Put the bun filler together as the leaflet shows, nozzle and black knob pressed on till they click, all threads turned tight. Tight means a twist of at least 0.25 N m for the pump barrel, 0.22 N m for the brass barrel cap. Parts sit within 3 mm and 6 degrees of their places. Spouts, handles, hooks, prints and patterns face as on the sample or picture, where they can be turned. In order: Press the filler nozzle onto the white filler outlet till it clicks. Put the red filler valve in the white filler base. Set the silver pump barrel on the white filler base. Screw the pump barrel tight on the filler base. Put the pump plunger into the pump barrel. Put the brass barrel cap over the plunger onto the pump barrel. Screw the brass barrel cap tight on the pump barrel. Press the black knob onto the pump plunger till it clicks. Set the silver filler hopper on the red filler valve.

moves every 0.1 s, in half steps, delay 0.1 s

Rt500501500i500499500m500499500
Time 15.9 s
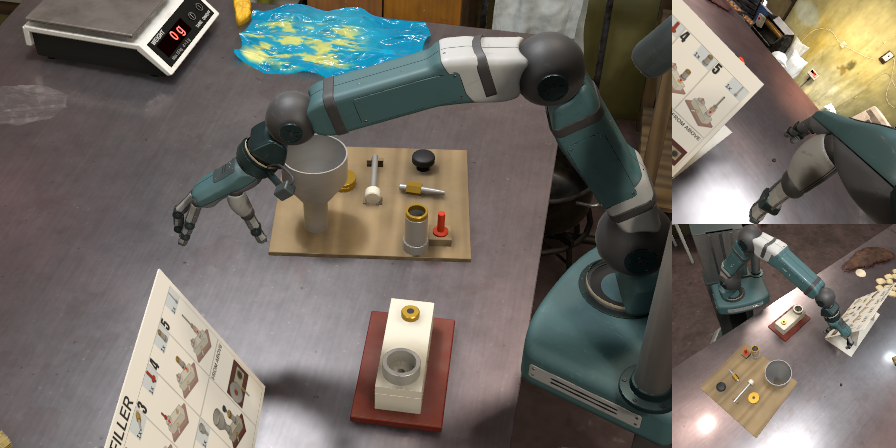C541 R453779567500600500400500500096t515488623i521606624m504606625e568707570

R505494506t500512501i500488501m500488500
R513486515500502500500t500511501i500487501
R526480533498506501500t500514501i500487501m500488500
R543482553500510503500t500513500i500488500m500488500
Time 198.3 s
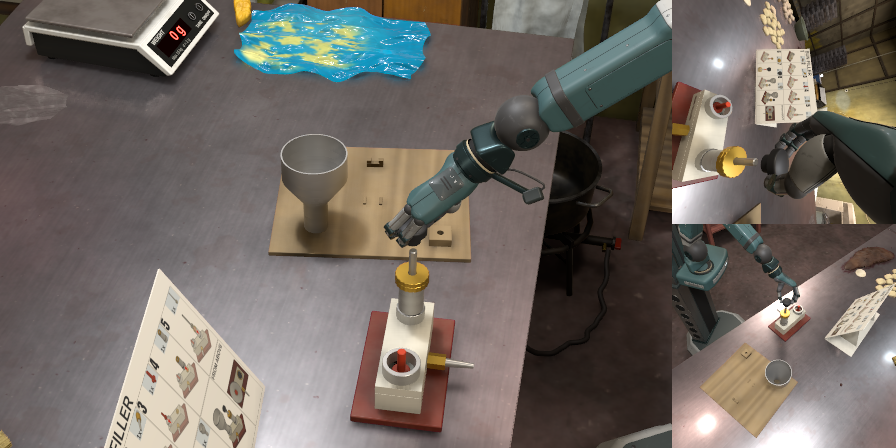C541 R525772562472588537420500440036t514520624i524570625m506570625e638681570

R502514499
R500508500
hold
hold
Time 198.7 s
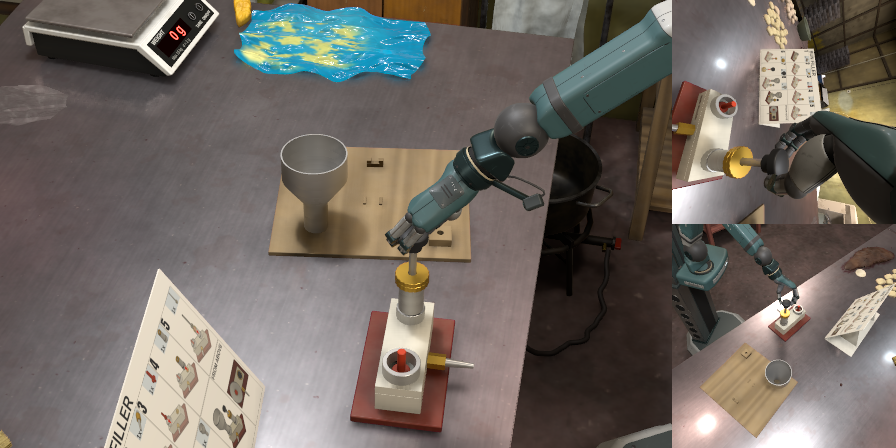C541 R525775562472588538421501439036t514520624i524570625m506570625e636682569

Rt502517497
hold
R500504500
R500508500
R500512500
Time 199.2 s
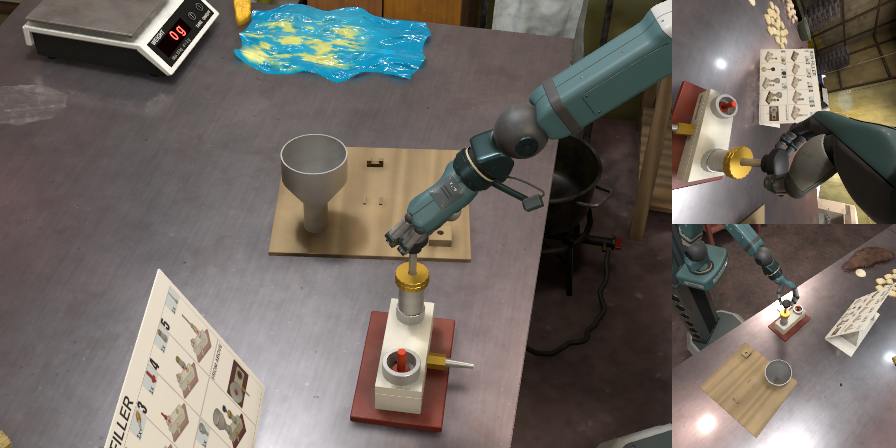C541 R525775562472588538421501439036t515520624i524570625m506570625e636682569

R500512500
R500512500
hold
R500502500
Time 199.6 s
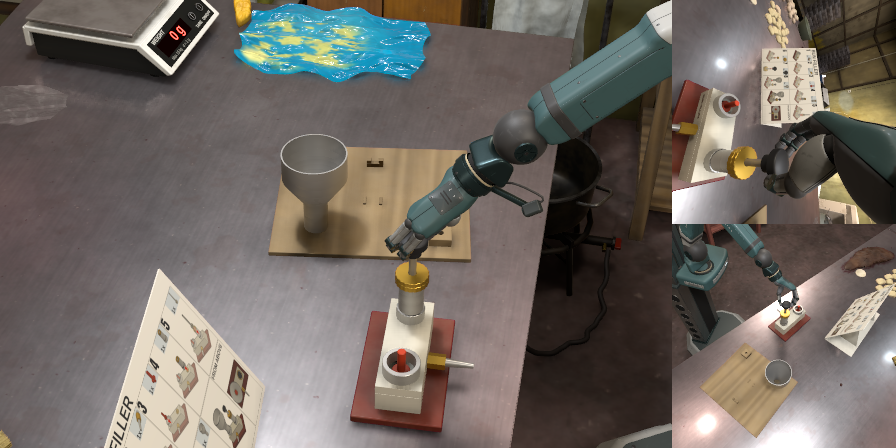C541 R525778562472588538421501439036t515520624i524570625m506570625e635682569

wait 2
Rt503524494i498488497m500489496
R500500500t504536488i497482495m500483494
R500502500t505539486i497480494m499482493
R500506500t505540485i497479494m499481493
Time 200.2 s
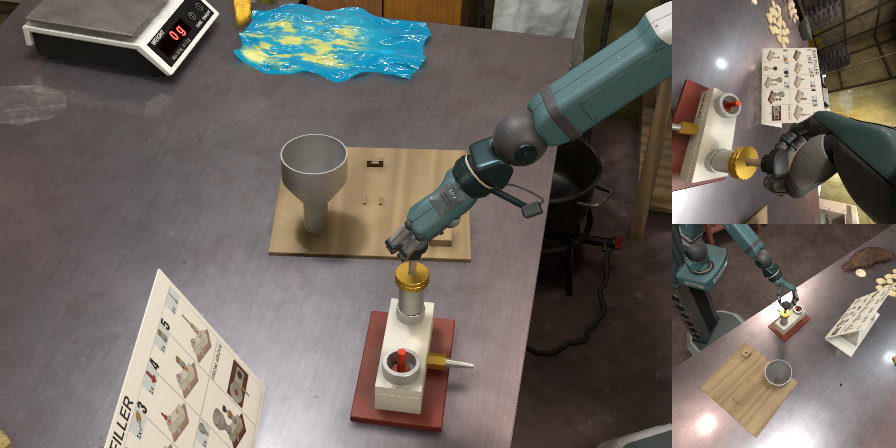C541 R525778562472588538421501439035t515520624i524570625m507570625e635682569

R500510500
R500512500
R500514500
R500518500
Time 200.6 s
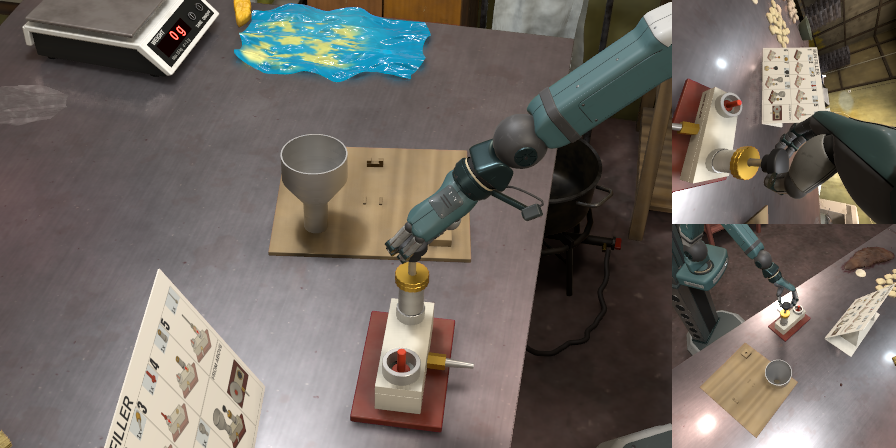C541 R525779562472588538421501439035t515521624i524570625m506570625e634682569

R500520500
R499522498
Rt505538486
hold
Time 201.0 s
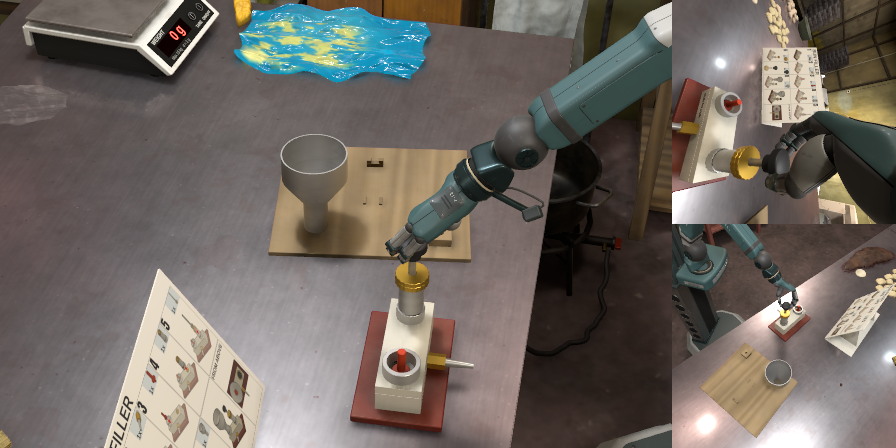C541 R525779562471588538421500439034t513521624i524570625m506570625e633683569

hold
R502512499t504524494i499487497m500488496
R502504499t501504500i500498500m500498500
R499502498t500499500i500502500m500501500
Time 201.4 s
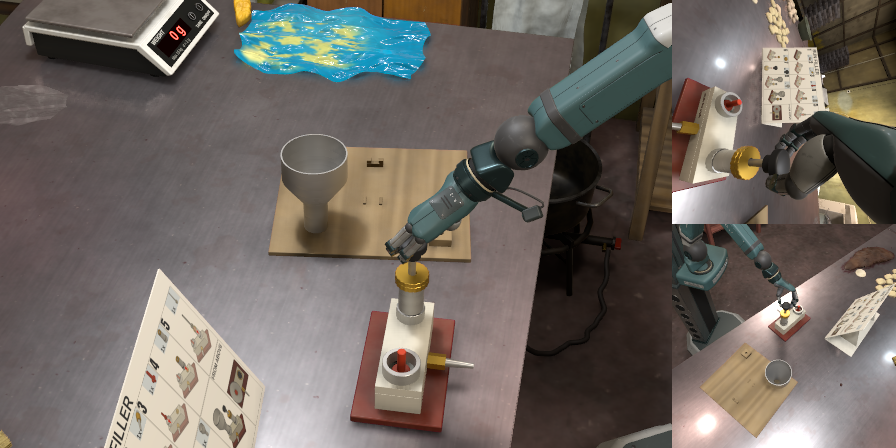C541 R525779562471588538421501439035t512520624i524569625m506570625e634683569

hold
hold
hold
Rt502503500i500499500m501499500
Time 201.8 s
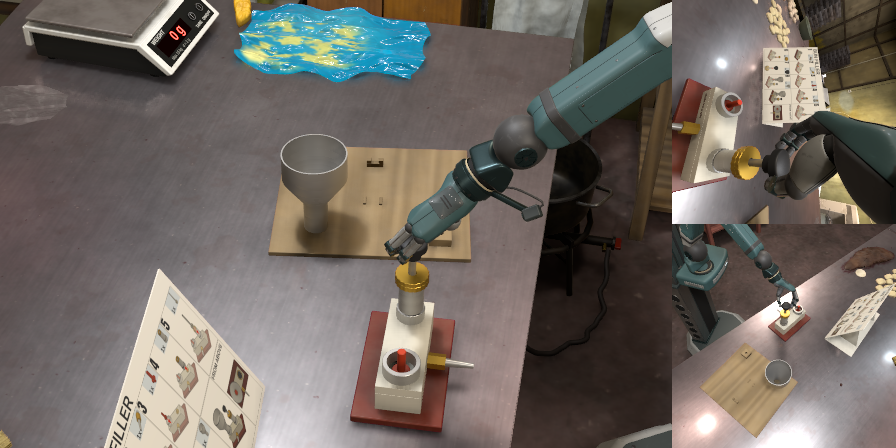C541 R525780562472588538421501439039t512518624i524572626m505572625e634683569

Rt501501500m500499500
Rt500499500i500501500m500501500
Rt499496500i500504500m499503500
Rt500494500i500506500m500506500
Rt501491500i500511500m500511500
Rt502495500m501509500
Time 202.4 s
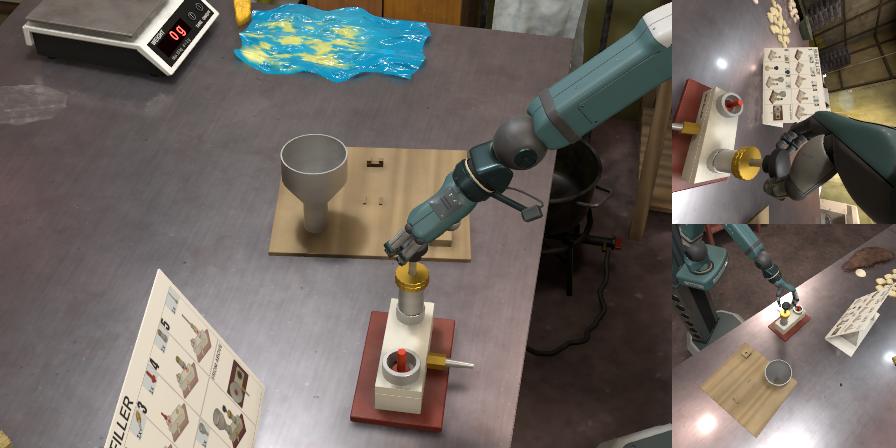C541 R525780562472588538421501439045t512515624i524575626m505575625e634683569

hold
hold
Rt501500500
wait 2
R500496500
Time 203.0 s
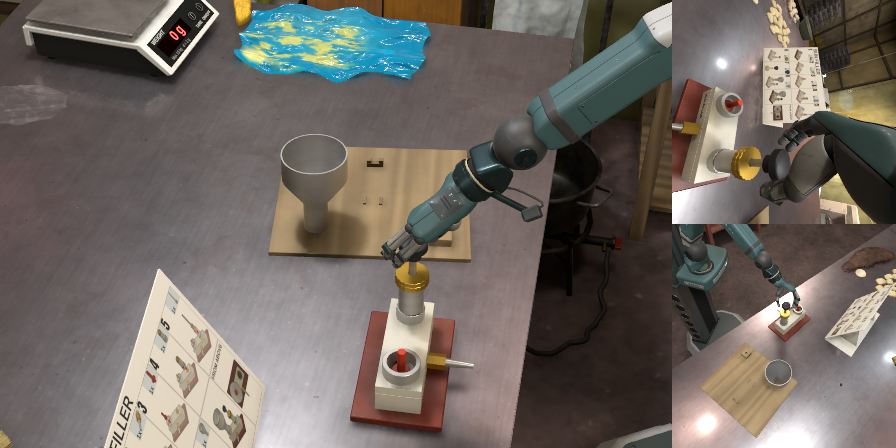C541 R525780562472588538421501439059t515510624i524584626m506584625e634683569

R500486500
R500474500
R500460500
R500452500
